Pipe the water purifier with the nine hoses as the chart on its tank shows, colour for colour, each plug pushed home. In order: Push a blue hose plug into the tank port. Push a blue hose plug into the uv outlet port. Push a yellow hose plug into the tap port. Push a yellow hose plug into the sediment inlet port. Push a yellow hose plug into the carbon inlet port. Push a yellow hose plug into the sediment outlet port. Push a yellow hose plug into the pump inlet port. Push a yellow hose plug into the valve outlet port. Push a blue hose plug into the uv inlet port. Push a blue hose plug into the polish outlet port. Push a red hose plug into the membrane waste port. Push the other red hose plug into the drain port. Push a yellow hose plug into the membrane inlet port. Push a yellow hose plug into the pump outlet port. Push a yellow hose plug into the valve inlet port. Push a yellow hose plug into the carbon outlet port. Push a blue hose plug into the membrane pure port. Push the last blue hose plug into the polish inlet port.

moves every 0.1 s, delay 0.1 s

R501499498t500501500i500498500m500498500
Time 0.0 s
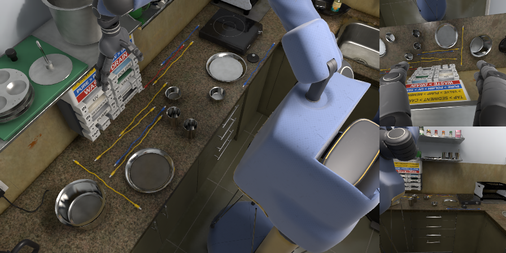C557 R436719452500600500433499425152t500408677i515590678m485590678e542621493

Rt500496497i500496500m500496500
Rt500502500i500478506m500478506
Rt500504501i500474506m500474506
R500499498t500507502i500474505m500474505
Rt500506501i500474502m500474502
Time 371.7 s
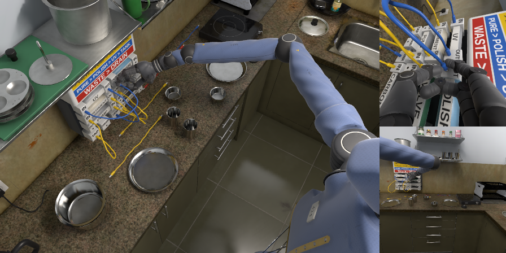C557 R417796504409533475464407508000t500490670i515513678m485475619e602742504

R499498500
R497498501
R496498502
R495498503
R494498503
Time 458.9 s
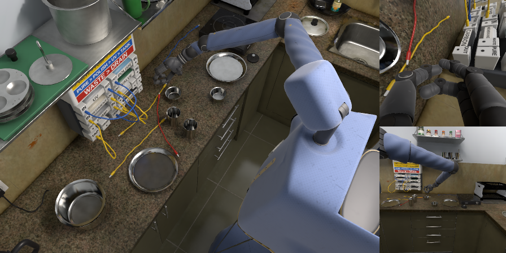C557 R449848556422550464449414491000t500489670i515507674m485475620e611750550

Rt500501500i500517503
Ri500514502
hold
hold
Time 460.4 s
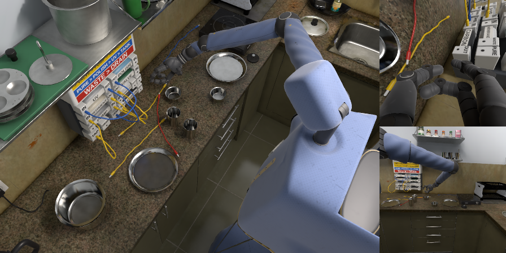C557 R450848556422551464449415490000t500490669i515528678m485475620e611749550

R506499505506499493500
R508501507508498489500
R511502509511497485500
R512503512513496482500e472470502
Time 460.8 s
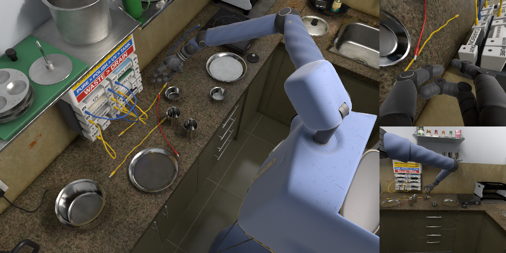C557 R453850559431565468438424480000t500490669i515528678m485475620e607742551

R514504514514495480500e464467501
R515504515515494478500
R516505515515494477500
R515506514514494477500
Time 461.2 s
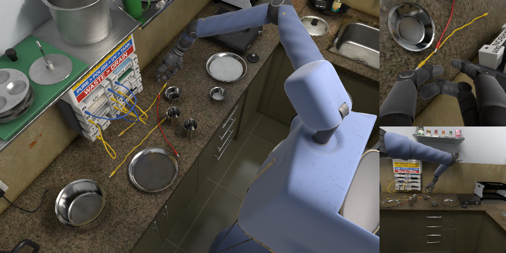C557 R460853566455587479422450462000t500490669i515528678m485475619e594729551

R514508514514494477500
R513508513513494478500
R512508512511495480500
R510509510509495483500
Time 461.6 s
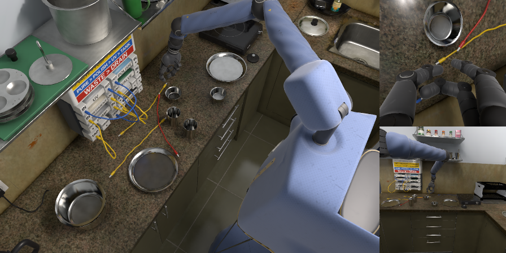C557 R466858573483598492416481449000t500490669i515528678m485475619e574722547

R508510507507496486500e458510486
R506510505506497489500
R505510502504498493500
R502507500502499496500
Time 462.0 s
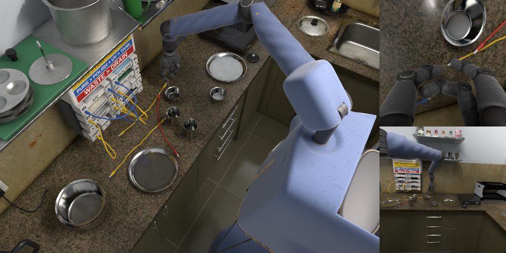C557 R469863576498600499417498445000t500490669i515528678m485475619e563724543

hold
R501500498
hold
hold
R501502499
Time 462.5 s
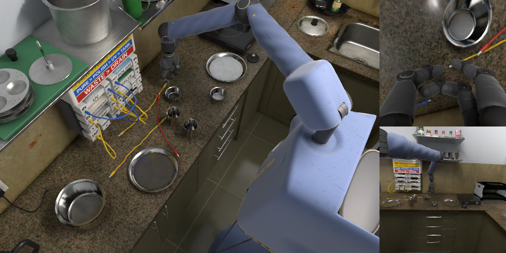C557 R469864576500600500417500444000t500490669i515528678m485475619e561724542

R500506499
R500512499
R500516498
R501516498
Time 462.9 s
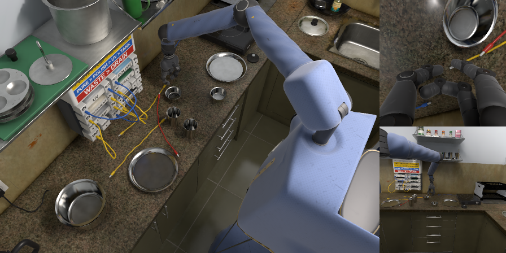C557 R469869576500600500417500444000t500490669i515528678m485475619e559728542

R500512498
R501507498
R500503498
R500501499
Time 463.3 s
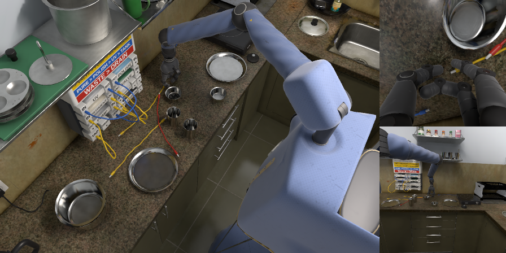C557 R469874576500600500417500444000t500490669i515528678m485475619e559731541

hold
hold
R498498500
R495498502i500501501
R488498504
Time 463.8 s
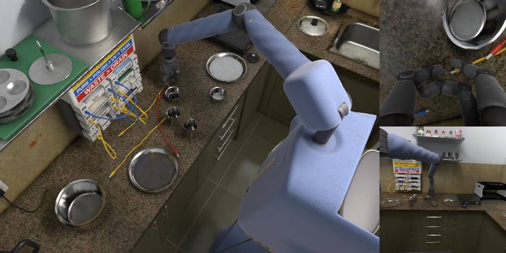C557 R468874576500600500417500444000t500490669i515528678m485475619e557732541

R484498507i500501500
R480498508
R479498509i500501499
R478498509501500500500
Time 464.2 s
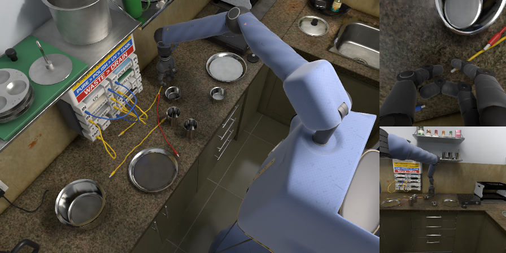C557 R461874580500600499417500444000t500490669i515529678m485475619e548735536

R478497510
R479498510i500500501
R479498509
R480498508
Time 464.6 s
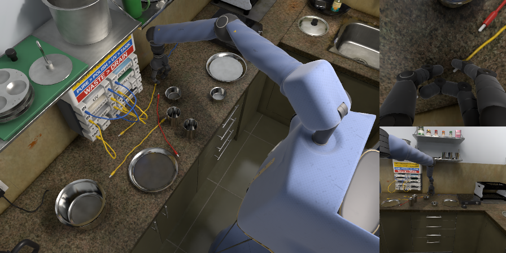C557 R452874585500600499417500444000t500490669i515529678m485475619e535740527

R482498507
R488498505i500499500
R492496502e474525472
R500491499
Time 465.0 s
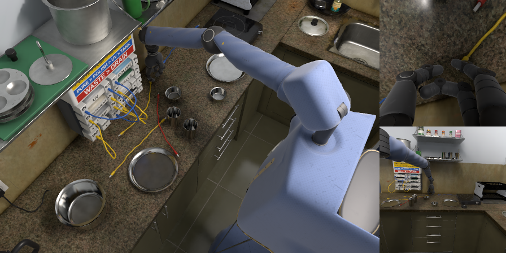C557 R445874588500600499417500444000t500490669i515528678m485475619e524747518

R505484496
R510475496
R511472493
R508475494
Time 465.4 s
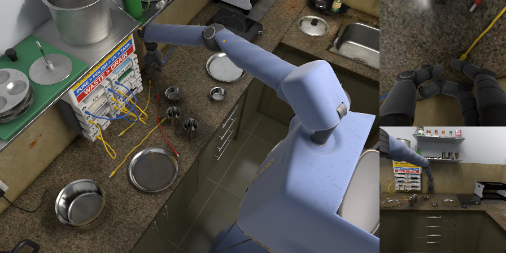C557 R446867588500600500417500444000t500490669i515528678m485475620e531738525

R506484494
R503492495
hold
hold
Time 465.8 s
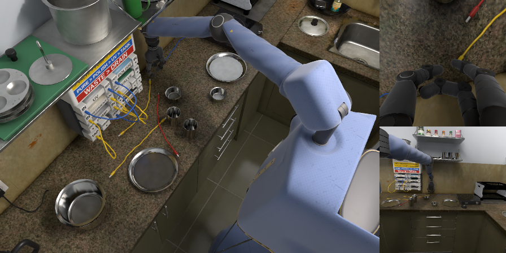C557 R447861586500600500417500444000t500490669i515528678m485475619e534735527

hold
hold
R502498498
R503498498
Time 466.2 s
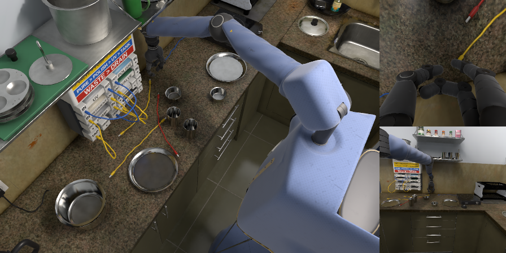C557 R448861587500600500417500444000t500490669i515528678m485475619e534735528

R503499498
hold
hold
hold
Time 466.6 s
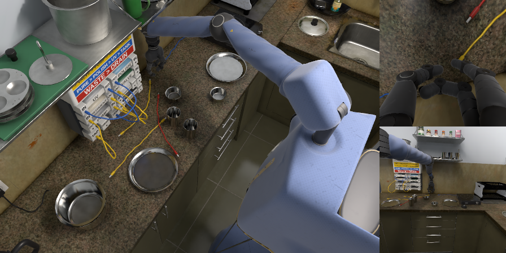C557 R448861587500600500417500444000t500490669i515528678m485475619e535735528

R506496495
R511494492
R518489488
R524486482
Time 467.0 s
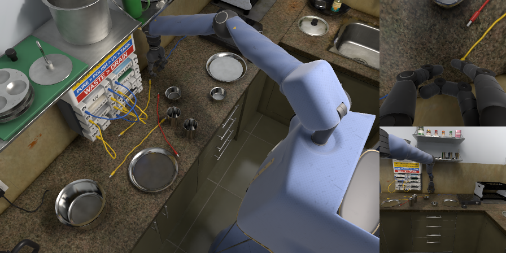C557 R452859584500600501417500444000t500490669i515528678m485475619e542731533

R532482476500499500500
R537480472
R540478469499498500500e547481520
R540477467499497500500e546482517
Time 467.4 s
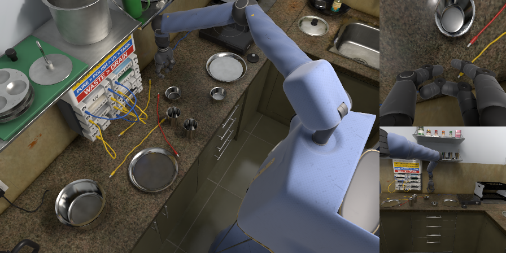C557 R466852574499600501418500443000t500490669i515528678m485475619e563722543

R539477465499496500500e544483514
R539478463500495500500
R536476462500494500500
R535478461500493500500
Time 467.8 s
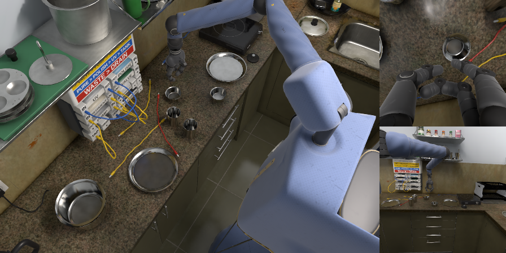C557 R482843559498600503422500437000t500490669i515528678m485475619e584714549

R532479459500491501500
R529480456500488501500e530490504
R524480453501485501500e522490502
R517481451502483501500e515492501
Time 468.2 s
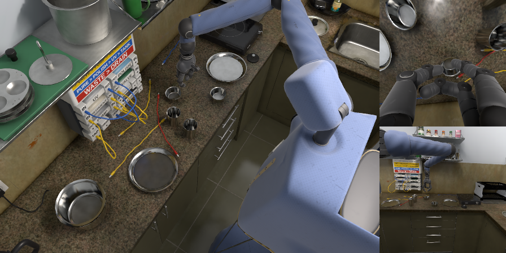C557 R494834541495600504433500425000t500490669i515528678m485475619e598710551

R509485451502480502500e508495500
R502487451503478502500e499493499
R494492454504476502500e488495498
R486495457505475502500e479496497
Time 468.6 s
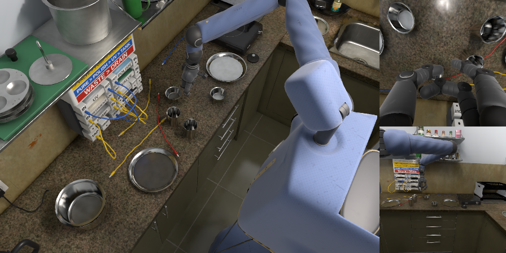C557 R495829522489599508459503409000t500490669i515528678m485475619e598706551

R479497459505475502500e473497496
R477499461506475502500e470499495
R475501462506475502500e466499493
R474503464507476501500e463498492
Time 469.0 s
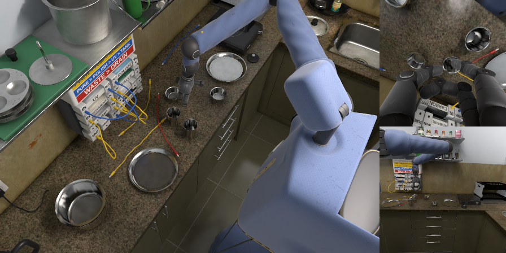C557 R485830506483598511495511401000t500490669i515528678m485475619e584705548

R472506465507476501500e460500490
R470510467507476501500
R468517474507478501500
R466525482506482501500
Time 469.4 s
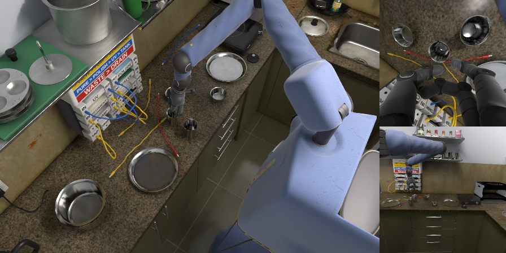C557 R472834493478596515528521406000t500490669i515528678m485475619e566705543

R468533496504488501500
R472538508502495501500e482524495
R479537513
R483533511
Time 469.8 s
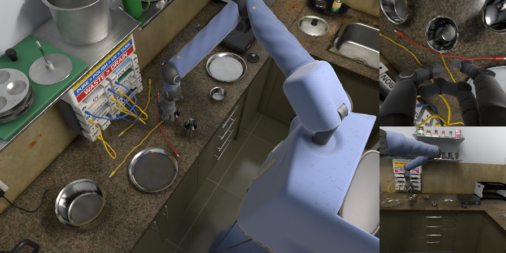C557 R460850495476596516538525411000t500490669i515528678m485475619e555714539

R489528507
R494523505
R497516502
R499510500
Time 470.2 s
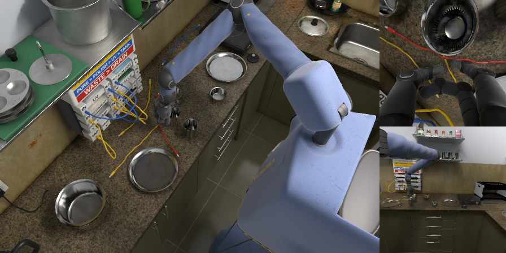C557 R456860497476596516538525411000t500490669i515528678m485475619e552722538

R500504500
hold
hold
hold
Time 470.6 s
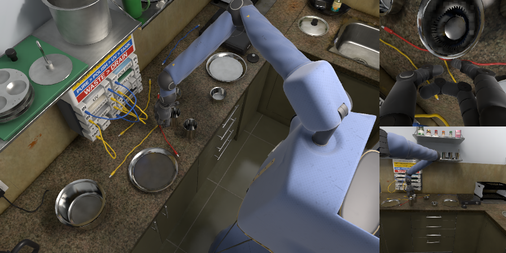C557 R456861497476596516537525411000t500490669i515528678m485475619e552723538

hold
hold
R499499499
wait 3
R500502499e498501500
